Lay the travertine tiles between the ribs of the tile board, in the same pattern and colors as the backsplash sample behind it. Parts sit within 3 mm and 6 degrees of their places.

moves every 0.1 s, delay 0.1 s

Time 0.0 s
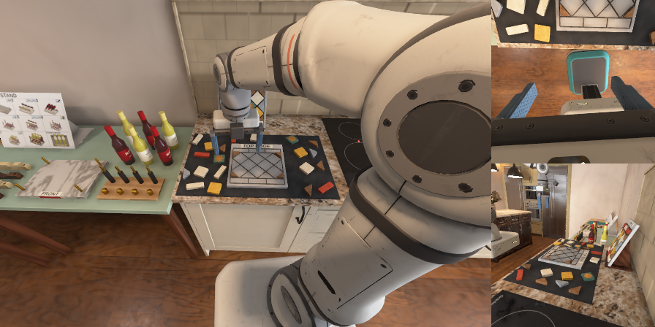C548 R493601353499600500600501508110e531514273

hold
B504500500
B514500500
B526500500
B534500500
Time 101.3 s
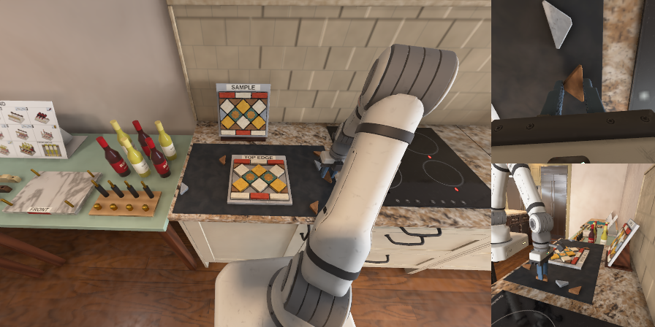C548 R584662379500600500600500499028e558534324

R458485508500478500500
R449494510500472500500
R445500510500469500500
R444500511500469500500
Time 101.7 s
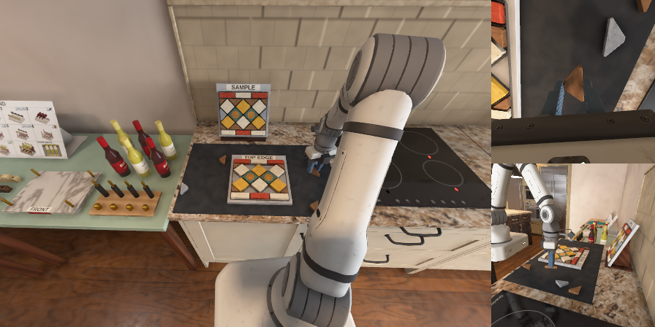C548 R565658383500600500593500536028e548531323

R444499510500470501500
R444499510500470501500
R445500510500469501500
R445500510500469500500
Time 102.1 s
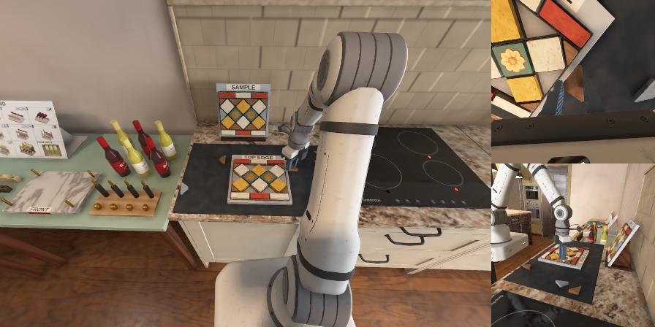C548 R541658387500600500569500573028e537531325

R445500510500470500500
R445500510500470501500
R445500510500470501500
R446500510500471501500
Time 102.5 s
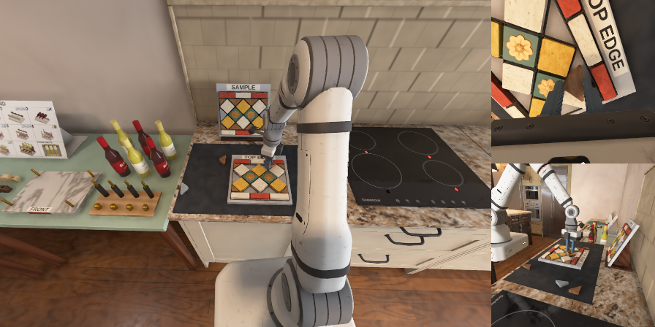C548 R518658392500600500531500595028e526533328

R455502508500476500500
R468505506500482500500
R484504503500490501500
R495501501
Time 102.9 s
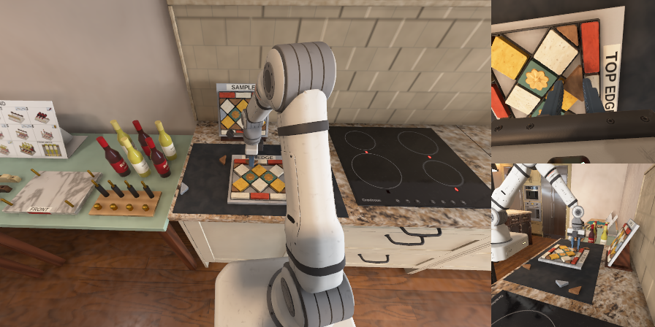C548 R504660395500600500504500600028e519536330

hold
hold
R500505500
R501510500
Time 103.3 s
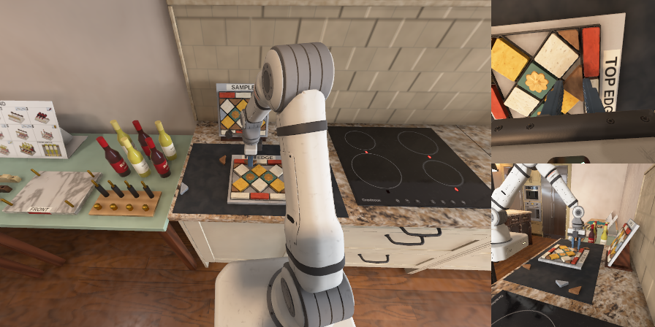C548 R504660395499600500504500600028e519536331

R501512499
R500510500
R500507500
R500504500500500500510
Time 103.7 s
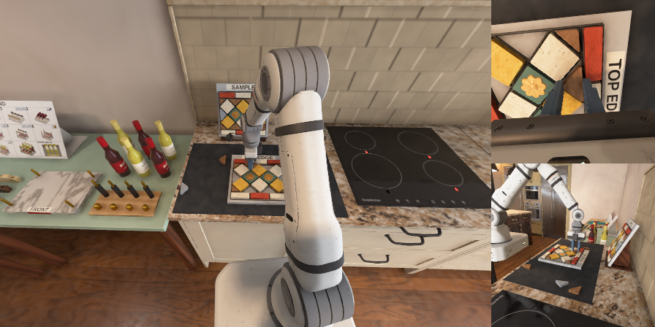C548 R504665395500600500504500600028e519538333

R500501499500500500506
hold
hold
hold
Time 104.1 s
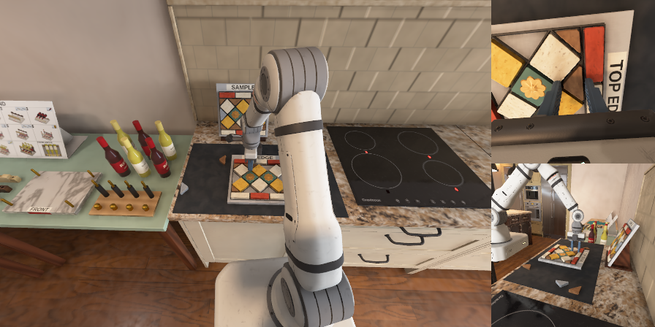C548 R504665394500600500504500600034e518538333

hold
R500490500
R502482500500501500503
R513485501500507500500
R527494502500513500500
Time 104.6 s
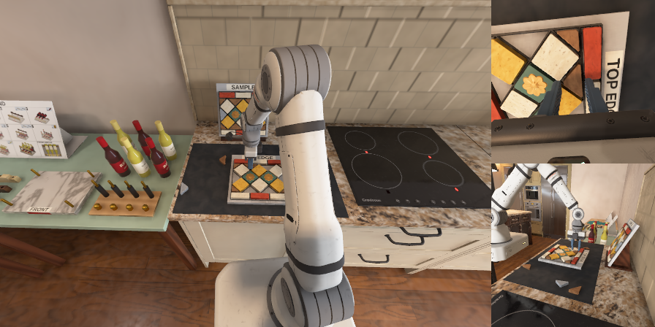C548 R505661395500600500505500600034e520536331

R542500503500520500500
R550500504500525500500
R554500503500528500500
R555500503500528500500
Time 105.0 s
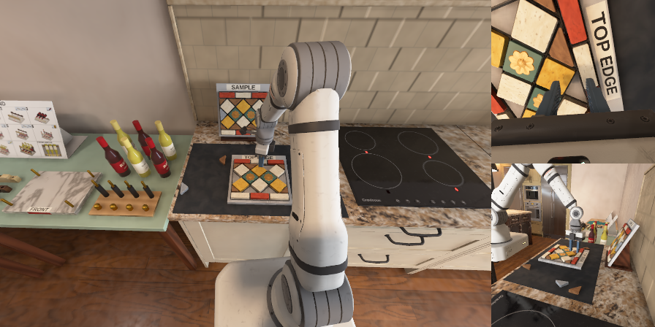C548 R522660396499600500535500594037e530535331

R555500503500527500500
R554500504500527499500
R554500504500527499500
R554500504500528499500
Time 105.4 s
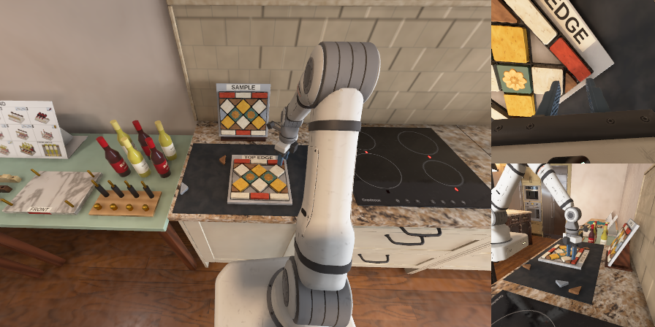C548 R545660397499600500569501572037e541536332

R554500503500528500500
R554499504500527500500
R554500504500527499500
R553501504500526499500
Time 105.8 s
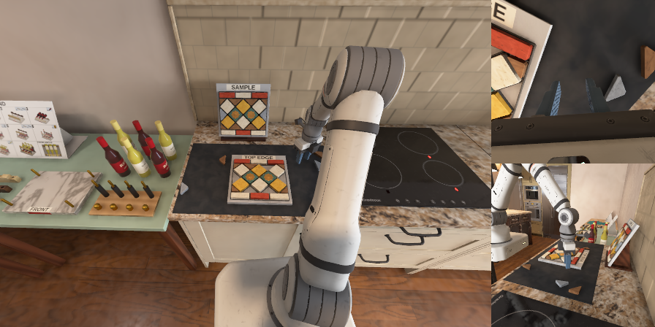C548 R568660399499600500592501540037e552539333

R543508503500522499500
R531515501500516500500
R516512501500508500500
hold
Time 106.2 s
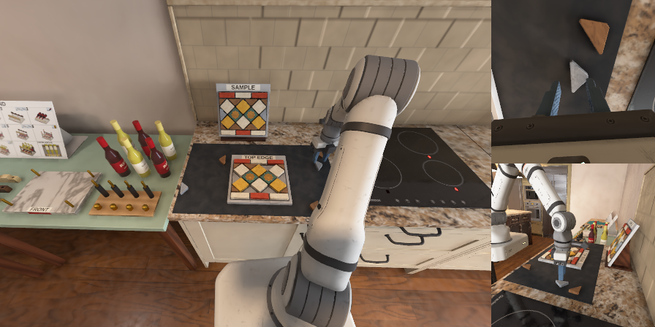C548 R584664399499600500599501512037e560544335

R500500500
hold
hold
hold
